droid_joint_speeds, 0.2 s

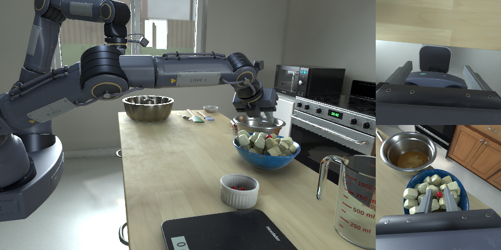R joints 13 60 30 33 -18 51 -52, 801 -221 149, 64 38 -67, 64 -75 18, 24. L joints -47 26 -3 84 -13 84 47, 377 -21 219, 0 0 -100, 0 -100 0, 110. Torso joints 515. Camera 364 -919 344, 26 93 -27, 96 -26 3

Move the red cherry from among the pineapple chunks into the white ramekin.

[-0.01, 0.03, 0.01, -0.08, 0.01, 0.06, -0.04, 0.78, 0.00, 0.00, 0.00, 0.00, 0.00, 0.00, 0.00, 0.00, 0.000]
